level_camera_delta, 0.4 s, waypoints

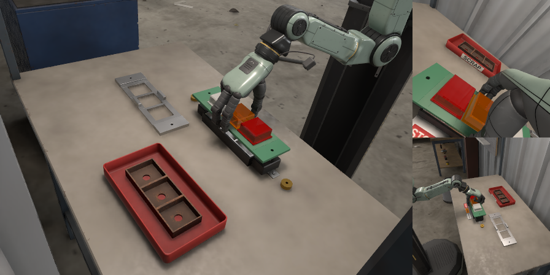R 139 527 695, 0 100 0, -82 0 -57, 87, tips 19 4 149, 31 109 150, 8 110 150, -13 52 67. Base. Camera 597, 7 65 75, 99 -10 0

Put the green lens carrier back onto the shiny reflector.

R502504501499501499485t501520500i499489501m500492499r500500500 B500500500
